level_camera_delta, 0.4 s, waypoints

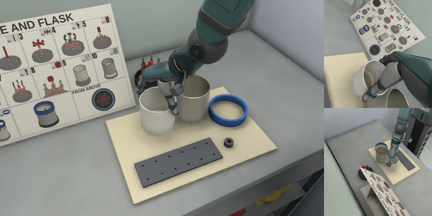R -15 471 485, 0 100 0, -79 0 62, 94, tips 15 -10 124, 21 99 125, 4 99 125. Base. Camera 573, 0 72 70, 100 1 0

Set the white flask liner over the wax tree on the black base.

R493479503500500500485t500516504i500489502m500495500 B500500500
